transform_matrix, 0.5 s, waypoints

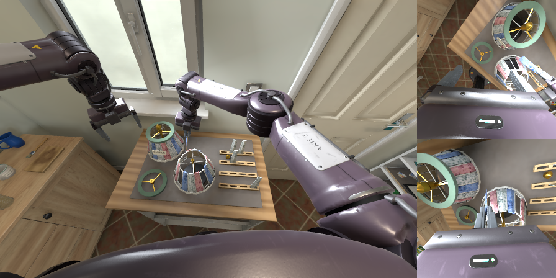R 605 51 267, 3 16 -99, -23 -96 -17, 4. L 533 284 399, 0 0 -100, 49 -87 0, 110. Base. Camera 134 -4 807, 62 -7 -78, -11 -99 0
right matrix: 0.972 -0.232 0.032 0.605 -0.235 -0.958 0.164 0.051 -0.008 -0.167 -0.986 0.267; gripper: 0.004
left matrix: 0.871 0.491 -0.001 0.533 0.491 -0.871 -0.002 0.284 -0.002 0.001 -1.000 0.399; gripper: 0.110
base: 0.000 0.000 0.000

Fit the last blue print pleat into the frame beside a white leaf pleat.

right matrix: 0.851 -0.524 0.038 0.546 -0.521 -0.830 0.200 0.090 -0.073 -0.190 -0.979 0.248; gripper: 0.000
left matrix: 0.872 0.490 -0.001 0.533 0.490 -0.872 -0.001 0.283 -0.002 0.000 -1.000 0.400
